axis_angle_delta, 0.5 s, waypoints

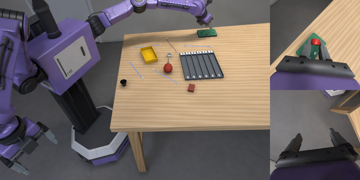R 438 -423 233, 0 0 -100, 0 100 0, 94. L 595 744 64, 32 54 -78, 88 -48 3, 29. Base. Camera 842 -420 719, -43 52 -74, 84 53 -12

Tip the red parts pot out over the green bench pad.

right position: 0.0 0.0 0.0
left position: 0.2 -0.1 -0.7; rotation: 0.35 0.52 -0.78 2.7; gripper: 2.4
base: 0.0 0.0 0.0
